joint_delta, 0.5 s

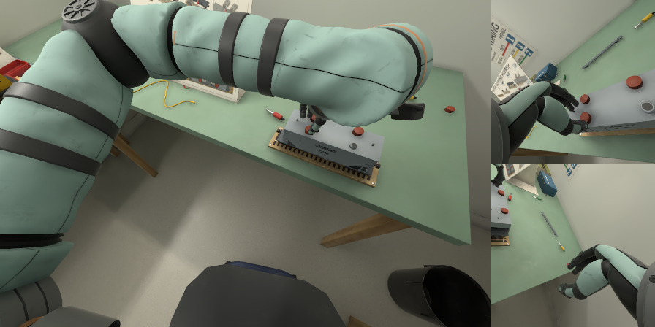R joints 71 129 -41 109 145 -70 16, 458 -428 1042, 0 0 -100, 97 25 0, 29, tips 13 19 104, 18 61 105, 3 60 106. L joints 115 29 -73 106 112 -132 158, 500 -52 914, 4 1 -100, -98 -21 -4, 30, tips 12 -18 105, 18 -60 106, 4 -60 106. Torso joints 118. Base. Camera 227 14 1200, 47 14 -87, 18 -98 -6

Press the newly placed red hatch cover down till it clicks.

R499499499500499502499501t500500500i500500500m500500500 L478501508489462486484499t500500500i500500500m500500500
